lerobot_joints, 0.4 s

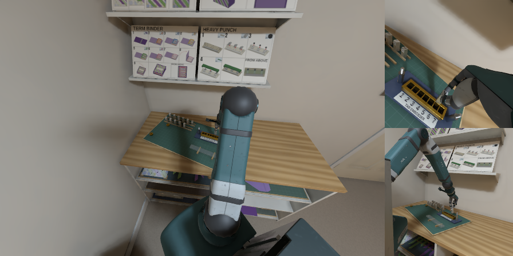R joints 40 30 110 3 13, 513 -355 117, 9 9 -99, 64 -77 -1, 3, tips 15 35 124, 16 61 125, 7 45 63. Torso joints 663. Base. Head -30 43. Camera 11 132 770, 63 -36 -69, -50 -87 0
{"j1.pos": 40.2, "j2.pos": 30.3, "j3.pos": 110.0, "j4.pos": 2.8, "j5.pos": 12.7, "grip.pos": 3, "thumb_x.pos": 15.1, "thumb_y.pos": 35.2, "thumb_z.pos": 124.4, "index_x.pos": 15.9, "index_y.pos": 61.2, "index_z.pos": 125.1, "middle_x.pos": 6.5, "middle_y.pos": 44.7, "middle_z.pos": 62.7, "t1.pos": 663.4, "forward.pos": 0.0, "left.pos": 0.0, "turn_left.pos": 0.0, "pan.pos": -29.7, "tilt.pos": 43.5}

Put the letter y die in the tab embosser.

{"j1.pos": 43.0, "j2.pos": 30.0, "j3.pos": 113.1, "j4.pos": 0.6, "j5.pos": 13.8, "grip.pos": 0, "thumb_x.pos": 17.1, "thumb_y.pos": 45.2, "thumb_z.pos": 121.3, "index_x.pos": 17.3, "index_y.pos": 51.3, "index_z.pos": 122.1, "middle_x.pos": 6.5, "middle_y.pos": 44.7, "middle_z.pos": 62.6, "t1.pos": 663.4, "forward.pos": 0.0, "left.pos": 0.0, "turn_left.pos": 0.0, "pan.pos": -29.7, "tilt.pos": 43.5}
